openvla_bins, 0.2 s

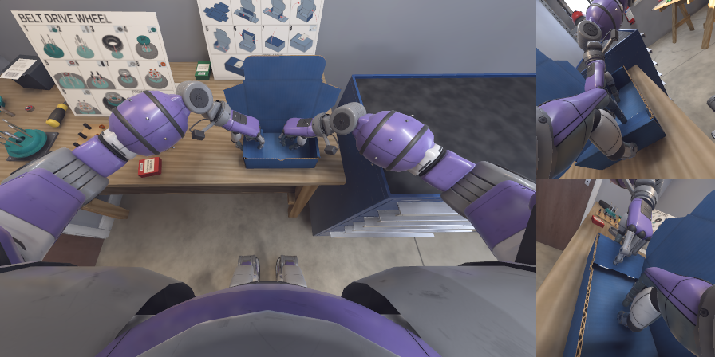R 72 -114 622, -13 35 93, -90 -44 4, 2, tips 17 38 122, 15 65 125, 6 44 70, -10 40 65. L -58 -103 585, 4 41 91, -100 7 1, 24, tips 15 -20 124, 15 -75 125, 6 -44 66, -10 -41 58. Base. Head 0 66. Camera 538, 0 -41 -91

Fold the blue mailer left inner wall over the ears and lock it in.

128 128 128 128 128 128 50 127 125 128 128 128 128 128 128 129 128 128 128 128 128 128 128 128 128 23 128 127 128 128 128 128 128 127 128 128 127 128 128 128 128 128 128
